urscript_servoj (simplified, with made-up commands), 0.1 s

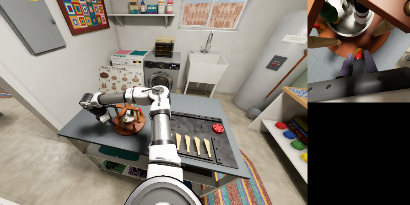R joints -5 97 -99 96 -93 95 146, 613 374 892, 21 -22 -95, -71 -70 0, 27. Torso joints 642. Base. Camera 252 18 1442, 73 16 -66, 21 -98 0
servoj([-0.0897, 1.6974, -1.7324, 1.6739, -1.6294, 1.6538, 2.5409])
rq_move(192)
set_torso([0.642])
set_base([0.000, 0.000, 0.0000])

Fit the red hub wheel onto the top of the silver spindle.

servoj([-0.0941, 1.7135, -1.7160, 1.6747, -1.6114, 1.6688, 2.5426])
